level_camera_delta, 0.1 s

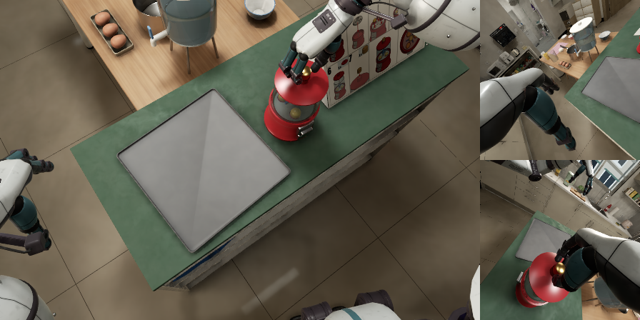R 181 707 500, 0 100 0, -89 0 -45, 31, tips 21 32 153, 34 84 155, 9 84 155. L -335 637 156, 0 100 0, 21 0 -98, 119, tips 21 14 152, 30 -130 154, 6 -130 154. Camera 962, 3 93 36, 100 -3 0

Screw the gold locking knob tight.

R500500500500500500501t500500500m501501500 L500500500500500500500
